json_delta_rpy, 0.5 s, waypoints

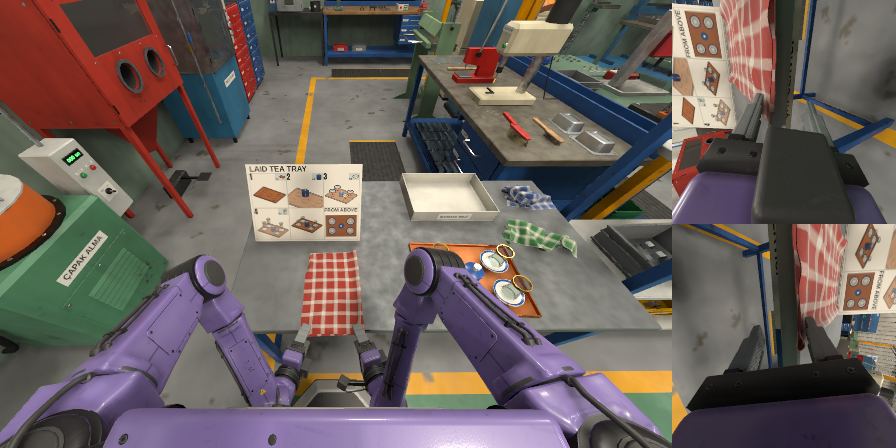R 309 -69 783, 83 25 -49, 47 14 87, 57. L 308 96 784, 84 -21 -50, -48 12 -87, 56. Base. Head 0 50. Camera 127 0 1542, 64 0 -77, 0 -100 0

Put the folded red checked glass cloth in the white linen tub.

{"right": {"position": {"x": -10.8, "y": 0.4, "z": -1.0}, "rotation": {"roll": 0.0, "pitch": 0.5, "yaw": 0.1}}, "left": {"position": {"x": -11.5, "y": -0.1, "z": -1.0}, "rotation": {"roll": 0.1, "pitch": 0.3, "yaw": 0.1}}}
